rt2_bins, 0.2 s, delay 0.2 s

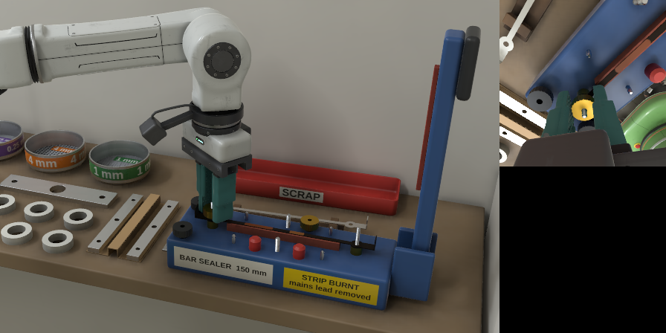R 776 -295 80, 0 0 -100, -74 -67 0, 23. Camera -92 -416 618, 88 8 -48, 10 -99 3

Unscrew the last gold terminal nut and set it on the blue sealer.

0 127 128 128 128 129 129 204
